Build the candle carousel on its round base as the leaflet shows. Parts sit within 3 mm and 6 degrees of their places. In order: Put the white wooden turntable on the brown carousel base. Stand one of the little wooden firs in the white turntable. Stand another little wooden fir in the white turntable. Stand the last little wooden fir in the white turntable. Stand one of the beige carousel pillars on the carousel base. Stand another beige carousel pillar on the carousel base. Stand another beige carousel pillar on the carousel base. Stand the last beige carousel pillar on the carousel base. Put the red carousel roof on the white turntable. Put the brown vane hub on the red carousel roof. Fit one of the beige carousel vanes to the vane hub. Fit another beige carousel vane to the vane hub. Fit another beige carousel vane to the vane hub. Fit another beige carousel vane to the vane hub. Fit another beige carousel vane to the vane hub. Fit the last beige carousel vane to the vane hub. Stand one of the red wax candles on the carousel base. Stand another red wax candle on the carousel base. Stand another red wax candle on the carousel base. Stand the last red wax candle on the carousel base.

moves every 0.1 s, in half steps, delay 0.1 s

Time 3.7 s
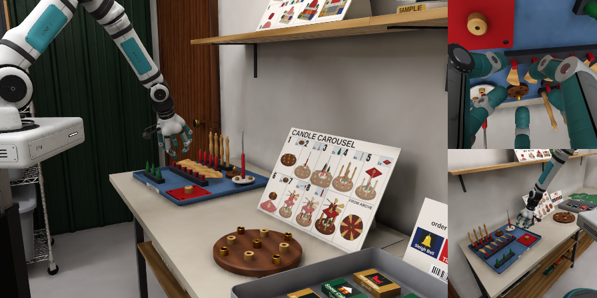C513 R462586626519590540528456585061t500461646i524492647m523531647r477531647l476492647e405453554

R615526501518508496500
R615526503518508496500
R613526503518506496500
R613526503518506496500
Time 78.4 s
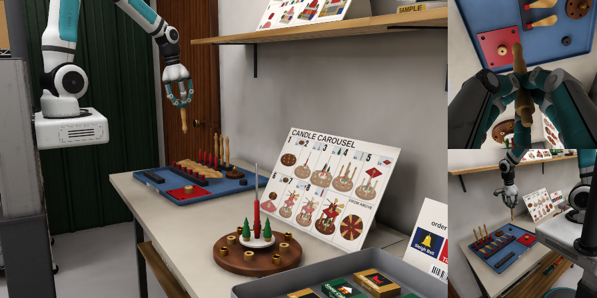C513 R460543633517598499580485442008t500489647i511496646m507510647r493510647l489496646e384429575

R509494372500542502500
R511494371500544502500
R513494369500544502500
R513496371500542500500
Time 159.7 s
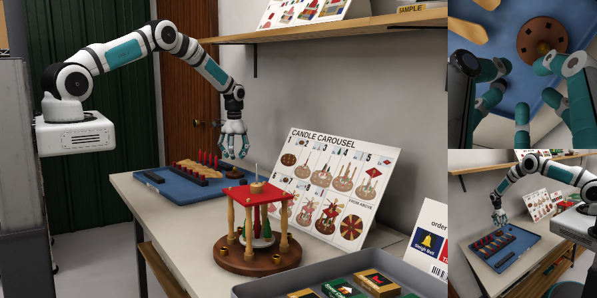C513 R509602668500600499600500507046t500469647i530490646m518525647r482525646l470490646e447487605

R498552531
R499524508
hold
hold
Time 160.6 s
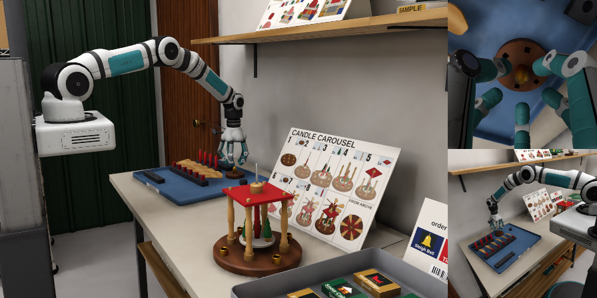C513 R509609672500600500600500507046t500469647i530490646m518525647r482525646l470490646e448495607

hold
R500518498500500498500t500503500i498501500m498497500r502497500l503501500
R499538496t500505500i496501500m497496500r503496500l504501500
R499540496t500505500m497496500l504501500
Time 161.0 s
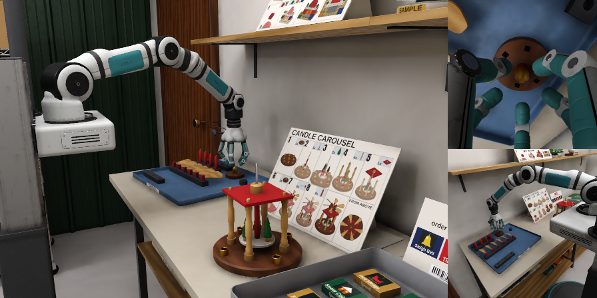C513 R509612672500600500600500507043t500470647i529491646m517524647r483524647l471491647e448498608

R500528498t500505500i496501500m497496500r503496500l505502500
R500514498i496501500m498498500
R497504496t500502499i499501499m498498499r502498499l502501499
Rt500506497i492503497m494492496r506492496l509503496
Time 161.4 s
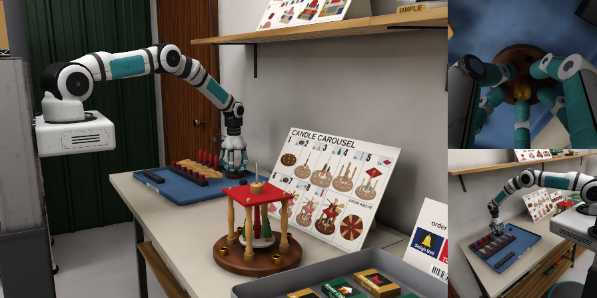C513 R509618672500600500600500507033t500476647i524492646m514520647r486520647l476492647e449501608

Rt500500501i499501501m500499500r500500501l501500500
Rt500499501m501501501r499501501
hold
Rt500502500i499500500m499499501r501498500l501500501
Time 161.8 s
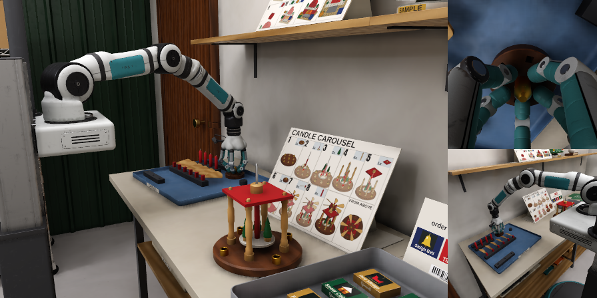C513 R509618672500600500600500507029t500477647i523493647m513518646r487518646l478493646e449501608

Rt500505500i495501500m497497500r503496500l504501500
Rm497496500
Rt500505500i495502500m497496500r503496500l505502500
Rt500505500i495502500m497496500r503496500l504502500
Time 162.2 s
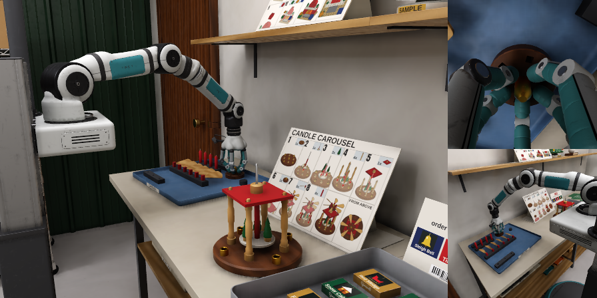C513 R509618672500600500600500507022t500481647i519494647m511515647r489515647l481494646e449501608

Rt500505500i495502500m497496500r503496500l504502500
Rt500505500i495502500m497495500r503496500l505501500
Rt500500499i494502500m500499500r500499500l505501500
Rt500502499i497501499m498497499r502498499l501500500
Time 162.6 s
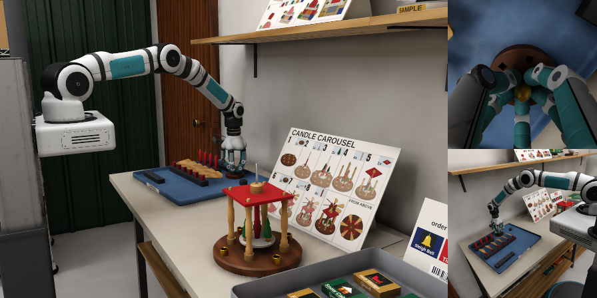C513 R509618672500600500600500507015t500485648i515495648m509513648r491512648l485495647e449501608

Rt500510495i487504492m492488492r508489492l511504493
Rt500518490i477507483m485480484r515480484l521507485
Rt500522486i471509477m482475477r518475477l528509478
R500490498i472509478r518476478l527509479
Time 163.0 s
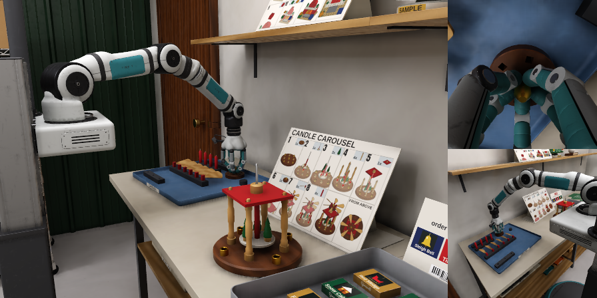C513 R509618672500600500600500507012t500486646i513496647m508512647r492511646l487496646e449501608

R500478498i473509479l526509480
R500470498r517477480
R497470496m484475479
R497476496
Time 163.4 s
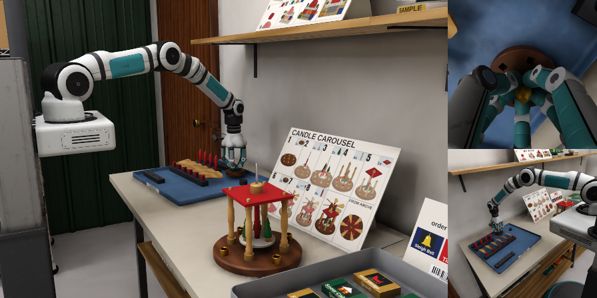C513 R509614672500600500600500507011t500487646i513496646m507512646r492511646l488496646e448498608

R500486498
Rl525510481
hold
hold
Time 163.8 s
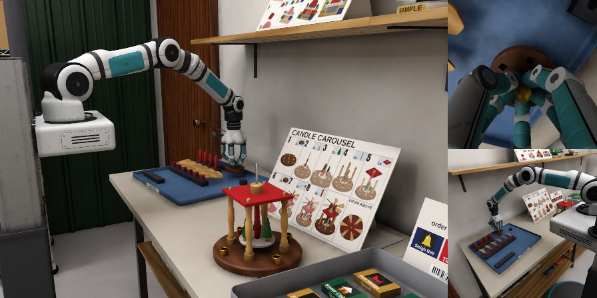C513 R509612672500600500600500507011t500487646i513496646m507512647r492511646l488496646e448497608

R500468468500506500500
R502442437500514500500m485474479
R504438409500520500500
R503454391500524500500
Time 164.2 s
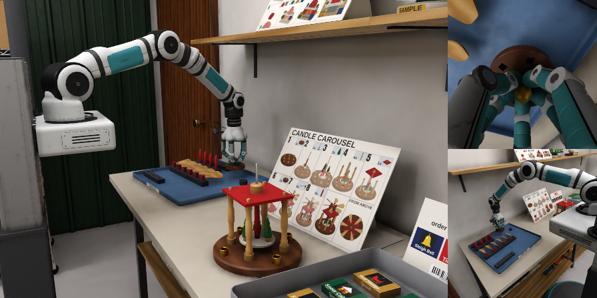C513 R509604663501600500600499500011t500487646i513496646m507512647r492511646l488496646e448483601

R507458384500526500500
R506460382500526500500
R506460382498524500500
R504460382498524500500l524511481
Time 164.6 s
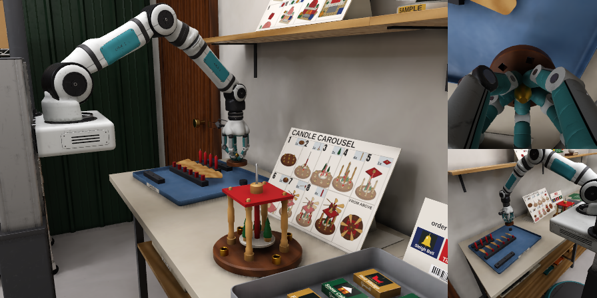C513 R511596638501600500598499481011t500487646i513496646m508512647r492511646l488496646e447466588

R507458384500526500500
R506458382500526500500
R506460382498526500500
R505460384498526502500
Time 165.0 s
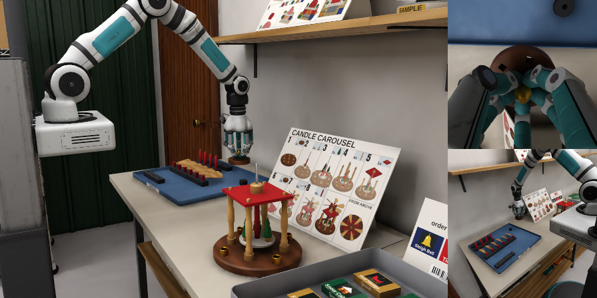C513 R512587612501600500593499462011t500487646i513496646m508512647r492511646l487496646e445455574

R505460384498526502500
R506460382498526500500
R506460382500526498500
R507460384500526500500m485473478
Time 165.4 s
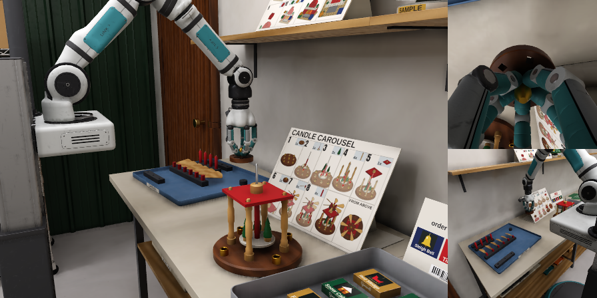C513 R514579587501600500583499445011t500487646i513496646m508512647r492511646l487496646e440447561

R507460384498526500500
R507462384498524500500
R507460384498524500500
R507460384500526500500
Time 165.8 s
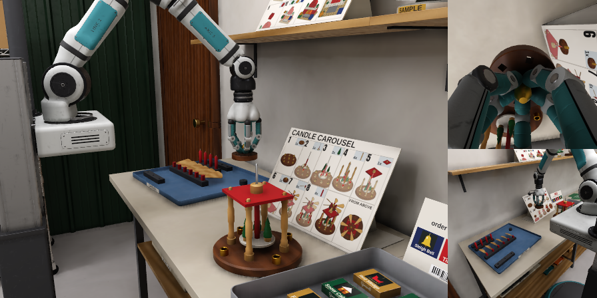C513 R515570562501600500571499430011t500487646i513496646m508511647r492511646l487496646e436442550

R505460384500526500500
R505462384498526500500
R507460384498526500500
R507460384498526500500
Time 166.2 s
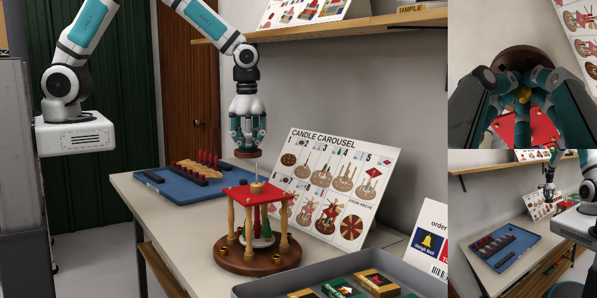C513 R517562536501600500555499417011t500487646i513496646m508511647r492511646l487496645e433440541

R505460384498526500500
R505460384500526498500i473510478r516476480l524511481
R505462384500524498500
R504470393498524500500
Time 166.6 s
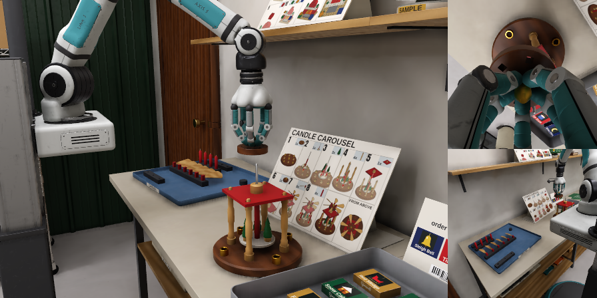C513 R518553510501600500538499407011t500487646i513496646m508511647r492511646l487496645e432441532

R502504425498518500500
R501534460
R500530486498502500500
hold
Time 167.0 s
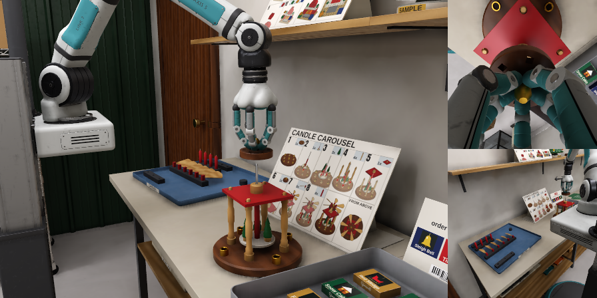C513 R519556496500600499528499404011t500487646i513496646m508511647r492511646l487496645e435444528

hold
hold
hold
hold
